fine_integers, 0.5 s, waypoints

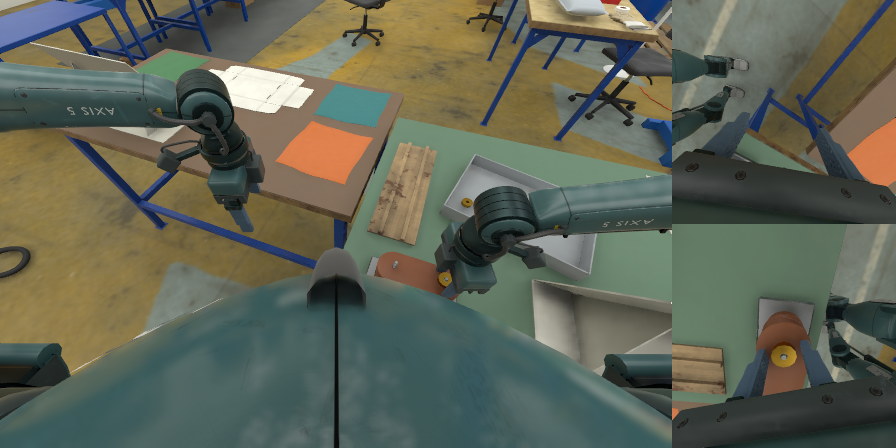R 299 -215 946, 0 0 -100, -100 2 0, 42. L 414 166 1034, 0 0 -100, 100 4 0, 86. Base. Head 0 55. Camera 101 0 1420, 57 0 -82, 0 -100 0
29946,-21536,94608,21987,-22419,-50,4247,41400,16629,103380,21758,22621,24,8632,0,0,0,12,9603

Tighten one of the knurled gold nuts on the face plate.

29956,-21533,94601,30227,-8630,-80,4247,41389,16615,103354,21762,22621,24,8632,0,-2,-3,12,9591
